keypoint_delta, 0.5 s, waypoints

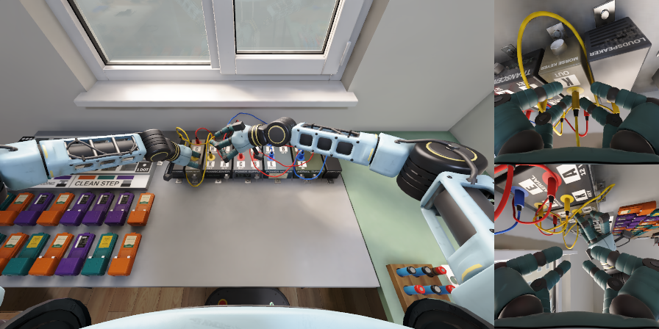R -91 451 427, -82 50 30, -34 0 -94, 33, tips 19 -24 109, 19 25 109, -19 17 131, -19 -17 131. L -211 565 449, 16 86 48, -94 -2 34, 32, tips 19 24 109, 19 -24 109, -19 -13 133, -19 11 127. Base. Head 0 53. Camera 638, 0 80 60, 100 0 0

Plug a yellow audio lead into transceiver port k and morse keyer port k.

R500500500498500496501501505t500500500i500499500m500500500r500500500 L501488500495502501504502498t500500500i500500500m500511496r500492496 B500500500
